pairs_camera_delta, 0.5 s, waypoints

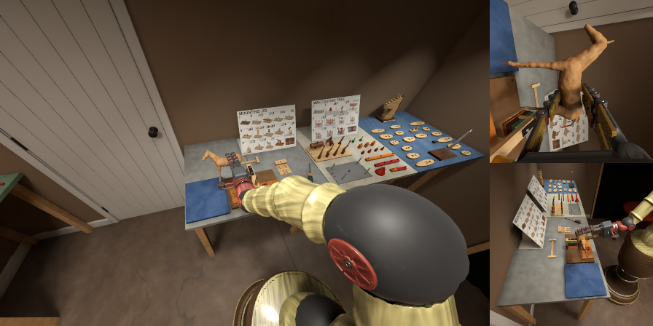R -65 -9 788, -30 -51 81, -6 -83 -55, 47. Base. Head -1 47. Camera 820, 0 -68 -73

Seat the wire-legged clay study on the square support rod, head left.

position x=+122 y=-20 z=+2 rotation rx=+14.0 ry=+2.2 rz=+2.8 grip=-18 | base forward=+0 left=+0 turn_left=+0.0 | head pan=-0.1 tilt=+0.0
